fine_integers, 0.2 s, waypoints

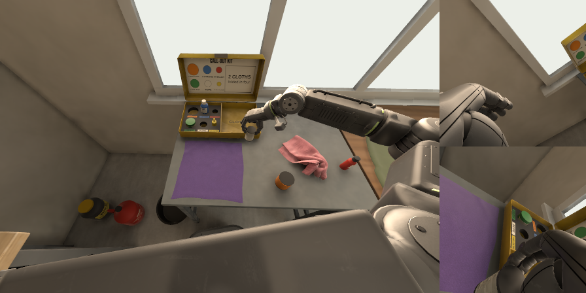R 482 -189 136, -1 0 -100, 55 84 -1, 29, tips 12 15 105, 20 57 105, 5 56 105, -8 35 47, -18 35 43. L 446 353 565, 0 0 -100, -100 0 0, 81, tips 13 10 103, 18 -89 104, 3 -90 105, -11 -90 102, -24 -88 86. Base. Head -9 56. Camera 123 -11 594, 55 -8 -83, -15 -99 0
48192,-18909,13637,-8919,-30019,43,2859,1222,1547,10451,2018,5713,10528,455,5620,10549,-811,3537,4733,-1822,3479,4313,44587,35317,56490,22215,-22199,-13,8060,1264,1035,10330,1773,-8903,10426,333,-8952,10525,-1053,-9012,10209,-2365,-8789,8573,0,0,0,-1487,9807

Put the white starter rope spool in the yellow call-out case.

52745,-13956,13672,-10766,-29488,28,1364,1378,3941,9851,1900,4578,10211,444,4471,10120,-819,3507,4759,-1782,3441,4342,44590,35329,56482,22211,-22201,-15,8060,1264,1035,10330,1773,-8903,10426,333,-8952,10525,-1053,-9012,10209,-2365,-8789,8573,6,6,-1,-1486,9804
